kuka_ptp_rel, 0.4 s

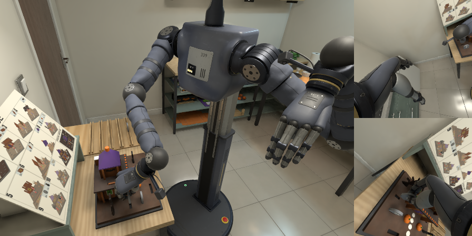R joints 59 -12 -95 56 29 -96 90, 521 60 96, -14 -30 -94, 93 -36 -2, 2, tips 16 39 125, 24 56 125, 7 55 126, -11 42 56, -22 42 51. L joints -22 56 73 139 86 -109 18, 288 426 438, 0 0 -100, -100 0 0, 96, tips 15 12 123, 21 -106 124, 4 -106 125, -13 -107 122, -28 -104 102. Torso joints 888. Base. Camera 720 514 731, -58 -61 -54, -73 68 3

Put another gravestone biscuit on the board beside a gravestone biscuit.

R: PTP_REL {A1 -0.94, A2 -0.42, A3 -0.30, A4 -1.60, A5 -0.67, A6 1.27, A7 0.03}
R: GRIP(0.0)
L: PTP_REL {A1 0.04, A2 0.08, A3 0.06, A4 0.17, A5 0.11, A6 -0.07, A7 0.22}
